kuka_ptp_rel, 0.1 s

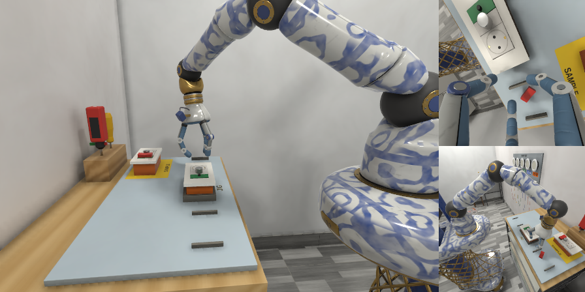R joints 11 53 -45 79 38 76 -4, 469 -294 89, -12 17 -98, 52 -83 -21, 57, tips 0 -37 147, 31 19 146, -32 18 147. Torso joints 510. Base. Camera 495 409 302, -12 -96 -27, -99 12 1

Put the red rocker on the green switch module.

PTP_REL {A1 3.03, A2 2.71, A3 0.92, A4 -4.55, A5 -0.03, A6 2.34, A7 -0.41}
GRIP(58.8)
